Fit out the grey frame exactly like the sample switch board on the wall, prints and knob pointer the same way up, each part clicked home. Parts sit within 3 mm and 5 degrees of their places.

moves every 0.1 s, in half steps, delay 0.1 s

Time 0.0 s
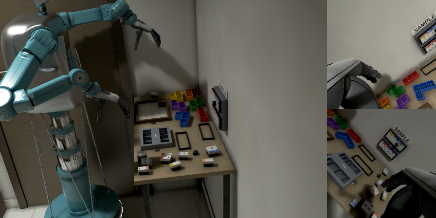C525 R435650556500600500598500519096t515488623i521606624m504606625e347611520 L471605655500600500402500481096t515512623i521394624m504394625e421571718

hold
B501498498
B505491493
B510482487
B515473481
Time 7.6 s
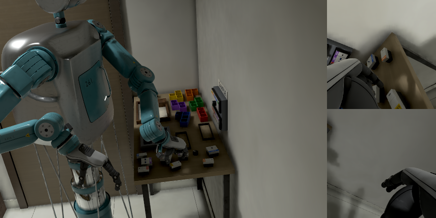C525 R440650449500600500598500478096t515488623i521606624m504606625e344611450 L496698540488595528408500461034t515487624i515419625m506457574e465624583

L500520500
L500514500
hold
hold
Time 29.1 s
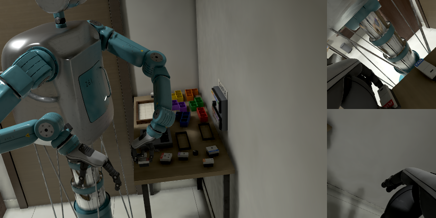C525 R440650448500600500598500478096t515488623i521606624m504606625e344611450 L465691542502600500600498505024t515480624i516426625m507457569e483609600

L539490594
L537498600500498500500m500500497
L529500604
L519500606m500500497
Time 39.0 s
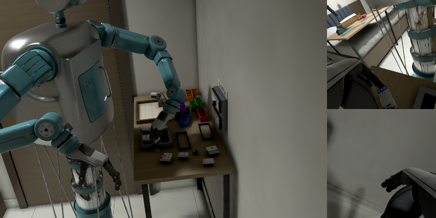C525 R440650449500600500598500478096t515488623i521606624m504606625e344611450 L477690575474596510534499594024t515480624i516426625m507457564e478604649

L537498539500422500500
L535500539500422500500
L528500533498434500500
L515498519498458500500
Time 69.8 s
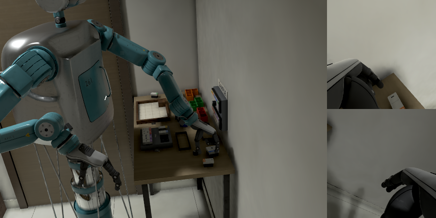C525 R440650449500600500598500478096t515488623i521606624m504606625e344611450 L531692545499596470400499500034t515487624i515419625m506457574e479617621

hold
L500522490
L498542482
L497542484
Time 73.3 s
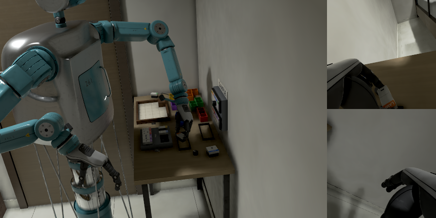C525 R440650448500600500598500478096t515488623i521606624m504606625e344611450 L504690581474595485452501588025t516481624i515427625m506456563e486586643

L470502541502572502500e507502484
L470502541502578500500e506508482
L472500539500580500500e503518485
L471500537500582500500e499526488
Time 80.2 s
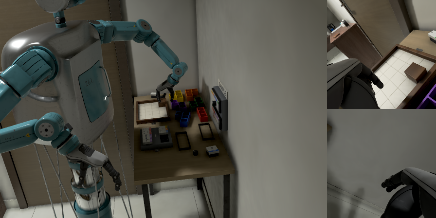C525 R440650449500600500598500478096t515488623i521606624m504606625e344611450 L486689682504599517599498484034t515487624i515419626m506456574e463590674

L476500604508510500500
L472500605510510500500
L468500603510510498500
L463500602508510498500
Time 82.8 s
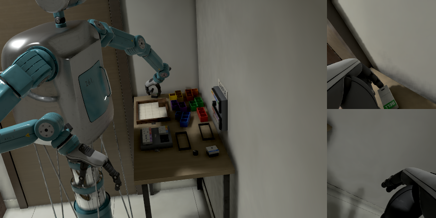C525 R440650449500600500598500478096t515488623i521606624m504606625e344611450 L468702734509596528595501468031t515485624i515422626m506456574e455607672

Lt500496500i500506500
Lt500496500i500506500
Lt500499500i500502500
Lt501492499i501508498m500500499
Lt501484497i502515496m500500497
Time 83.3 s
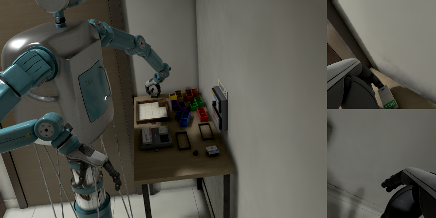C525 R440650449500600500598500478096t515488623i521606624m504606625e344611450 L468702734509596528595501468026t515483624i515426626m506456574e455607673

L502494500t501480496i502519495
L502464500m500500497
L503436493t501480496i502519496m500500497
L510442463500498500500m500500497
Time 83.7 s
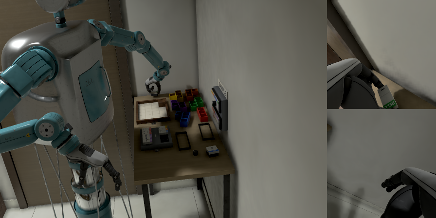C525 R440650449500600500598500478096t515488623i521606624m504606625e344611450 L469695734509596528595501468025t515482624i515427625m506456570e453597678

L524464433500494500500m500500497e484456522
L530484413500494500500e498482509
L530496405500494500500m500500497
L529500399498492500500
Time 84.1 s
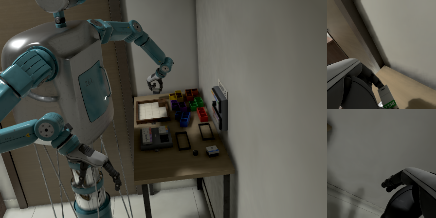C525 R440650449500600500598500478096t515488623i521606624m504606625e344611450 L474690717508596529596501472025t515482624i516427625m506456567e452590680

L527500398498492500500m500500497
L523500399500492500500
L521502399500492500500
L519502400498490502500t503480495m500499498
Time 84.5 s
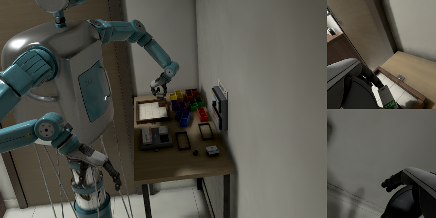C525 R440650449500600500598500478096t515488623i521606624m504606625e344611450 L479690695506595529597500477025t515482624i516427625m506456564e457591678

L518500398498490500500
L516500398498490500500e535506472
L512500399498490500500
L510500397500490500500
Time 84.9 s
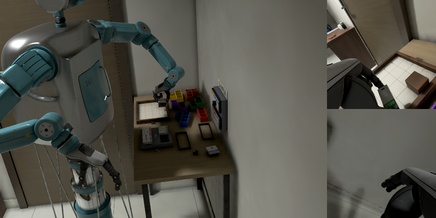C525 R440650449500600500598500478096t515488623i521606624m504606625e344611450 L483690673504596529599501485025t516481624i516427626m506455562e464593672

L510500397500492500500
L508502398498492502500
L508500398498490502500
L506500398498490500500t501481496i502520495
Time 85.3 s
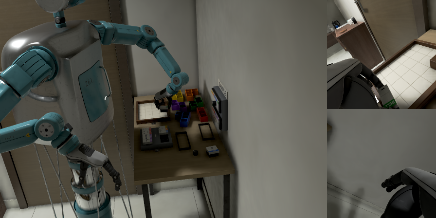C525 R440650449500600500598500478096t515488623i521606624m504606625e344611450 L485690650501596529600501491025t516481624i516427626m506455562e471597663

L504500397498490500500
L502500397500490500500
L502500397500492500500e532514442
L500500398498492500500
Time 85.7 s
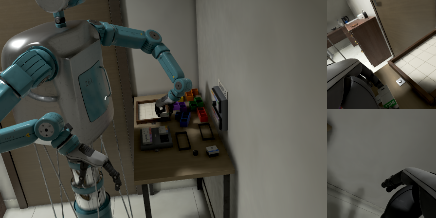C525 R440650449500600500598500478096t515488623i521606624m504606625e344611450 L485690628499596529600501498025t516481624i515427625m506455562e478601652

L500500398498492500500
L498500398500492500500
L498500398500492500500
L497500396498494500500
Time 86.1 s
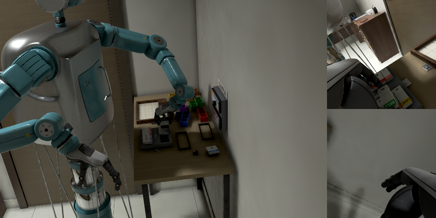C525 R440650449500600500598500478096t515488623i521606624m504606625e344611450 L485690606497596529600501504025t516481624i515427625m506455562e483605638

L497502402498494500500
L496506425
L497508451500498498500
L499506478500498498500
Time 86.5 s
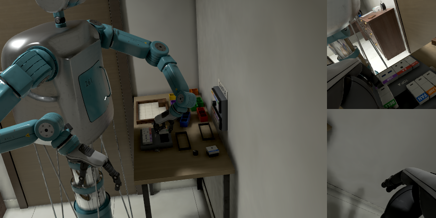C525 R440650448500600500598500478096t515488623i521606624m504606625e344611450 L484691589497596529600501507025t516481624i515427625m506455562e484608625

L499502494
hold
hold
L505504503498502500500t500480496
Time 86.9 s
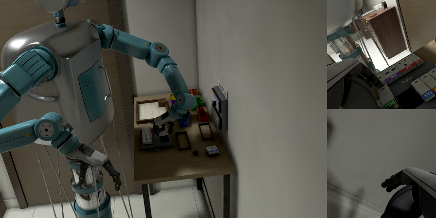C525 R440650449500600500598500478096t515488623i521606624m504606625e344611450 L484691588497596529600501508025t516481624i515427625m506455562e484608624

L507508503
L502516502
L500524502
L500522502
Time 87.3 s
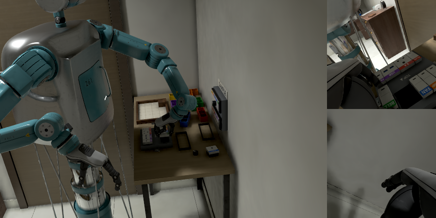C525 R440650449500600500598500478096t515488623i521606624m504606625e344611450 L485695589497596528600501507025t515481624i515427625m506455562e483610623

L500516500
L500518500
L500518500
L500514500
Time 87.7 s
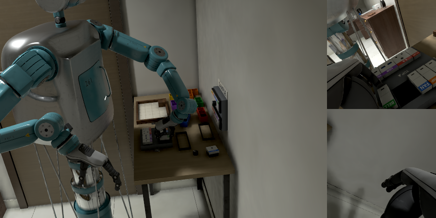C525 R440650449500600500598500478096t515488623i521606624m504606625e344611450 L485698588497596528600501507025t515481624i515427625m506455562e482612621

hold
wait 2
Lt501490498i501510498
Lt500499500i500500501
Lt500501500i500499500
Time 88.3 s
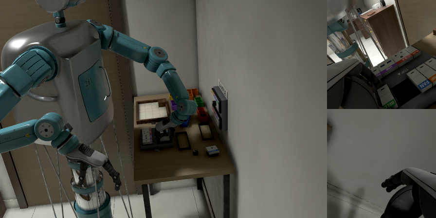C525 R440650449500600500598500478096t515488623i521606624m504606625e344611450 L485699588497596528600501507026t516482624i515426626m506455562e482613621

Lt500502500i500499500
Lt500502500i500499499
Lt500503500i500498500
Lt500503500i500497500
Li500498500
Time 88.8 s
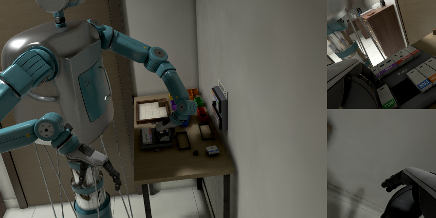C525 R440650449500600500598500478096t515488623i521606624m504606625e344611450 L485699588497596528600501507031t515485624i515423626m506455562e482613621

L502488502496500499500t500502500
L507466503487502497500t500499500m500501504
L515462505480502494500m500501506
L524480507476500493500m500500506
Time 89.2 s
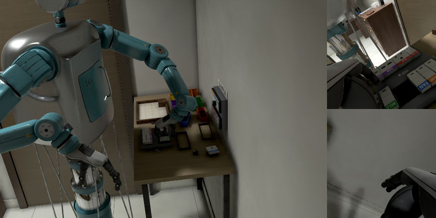C525 R440650449500600500598500478096t515488623i521606624m504606625e344611450 L487694589500598520600499506031t515486624i515422625m506456566e483609627

L528496506474500492500m500500506
L530502506472500492500m500500506
L522506507478500495500
L511514504
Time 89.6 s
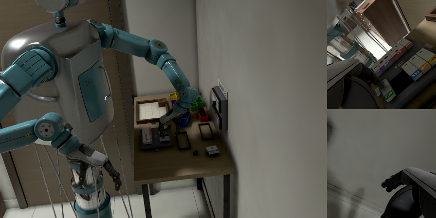C525 R440650449500600500598500478096t515488623i521606624m504606625e344611450 L492694589505600501600495507031t515485624i515422625m506456573e482608635

L504524501
L504532501
L504536501
hold
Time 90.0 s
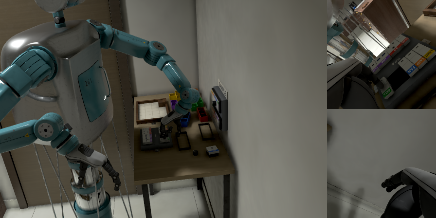C525 R439650449500600500598500478096t515488623i521606624m504606625e344611450 L493696589503600500600497507031t515485624i516421625m506456574e481609633

L504526501
Li499500501
hold
L502514502t500502500i499498501
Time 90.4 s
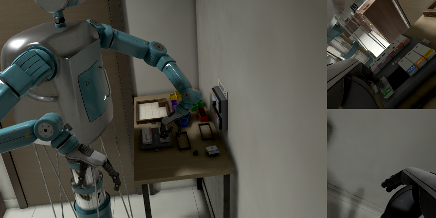C525 R439650449500600500598500478096t515488623i521606624m504606625e344611450 L493696589502600500600498506032t515485624i515421625m506456574e482610633

L502496500
L502470500i499498501
L500442500
L500436500i501500500
